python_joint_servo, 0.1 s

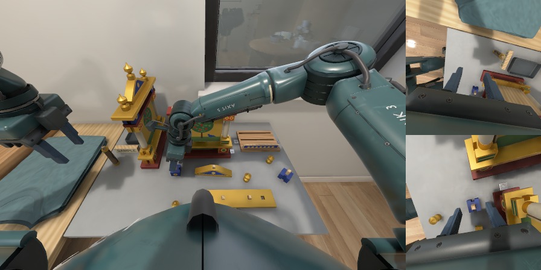R joints 102 3 -112 96 -80 52 -2, 384 104 81, 0 26 -97, 100 0 0, 55. L joints 112 81 -91 128 -74 104 -41, 317 328 230, 0 0 -100, 100 1 0, 48. Torso joints 303. Base. Head 0 46. Camera 110 0 492, 70 0 -72, 0 -100 0
right.servo_j([1.775, 0.057, -1.963, 1.675, -1.388, 0.914, -0.031])
right.gripper.move(0.055)
left.servo_j([1.952, 1.422, -1.595, 2.237, -1.299, 1.812, -0.710])
left.gripper.move(0.048)
torso.move(0.303)
base.move(0.000, 0.000, 0.000)
head.move(-0.001, 0.798)

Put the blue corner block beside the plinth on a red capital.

right.servo_j([1.770, 0.055, -1.968, 1.675, -1.395, 0.908, -0.028])
